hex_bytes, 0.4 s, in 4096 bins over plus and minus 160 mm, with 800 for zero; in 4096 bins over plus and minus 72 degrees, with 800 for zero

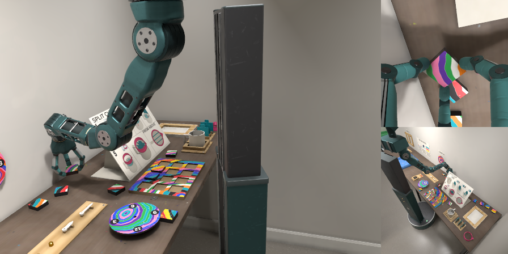R -520 533 1110, 3 99 16, 50 13 -86, 52, tips 0 -34 152, 30 17 152, -30 17 152. Base. Camera 602, -2 33 94, 100 6 0

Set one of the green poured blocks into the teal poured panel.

7D7ABE55795C6BA75CBF6800800800800800800800800800800800800
